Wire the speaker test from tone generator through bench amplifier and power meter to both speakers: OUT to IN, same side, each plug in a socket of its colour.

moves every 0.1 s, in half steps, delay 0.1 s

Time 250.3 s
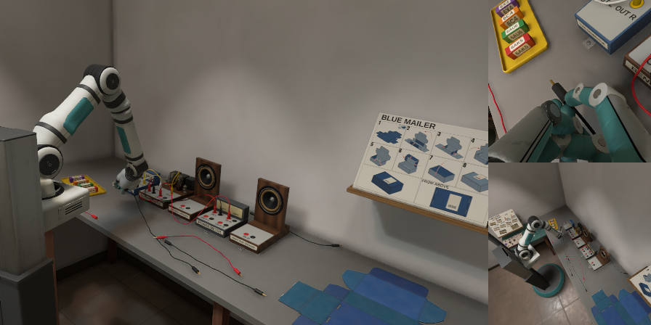C517 R377670659457566561558572462021t500524610i507495643m484481581r493505643l484495647e383537579

R530476517511476474500
R536478511510474475500
R541478505509474474500
R543478501510474473500
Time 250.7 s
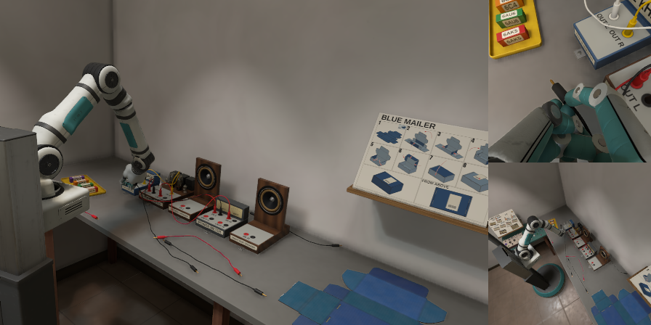C517 R384666662458570558575563478021t500524609i507495643m484482582r493505643l484495647e383536578

R544476500511474474500
R543478499511476474500
R543478499511476474500
R544478500511474474500
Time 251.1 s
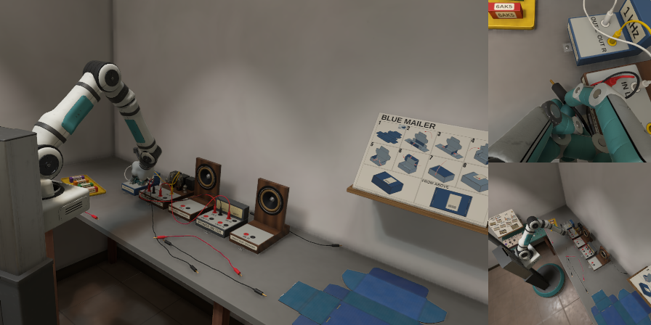C517 R395661663463574557589545501021t500524610i507495643m484481581r493505643l484495647e385534574

R544476500510474475500
R544476500509474474500
R544478500510474473500
R544478500511474474500
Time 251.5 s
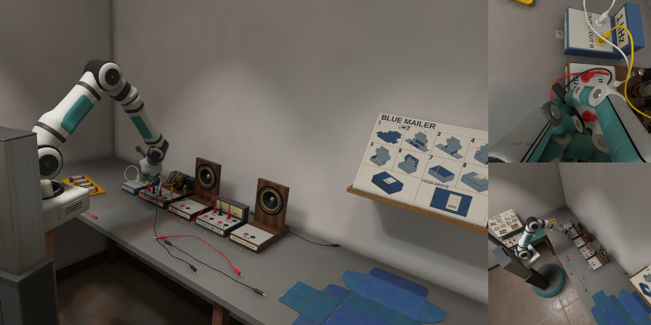C517 R404656663466576555594526522021t500524609i507495643m484482582r493505643l484495647e387533572

R543478499511474474500
R544478500511474474500
R543478499511476474500
R542480500511476474500
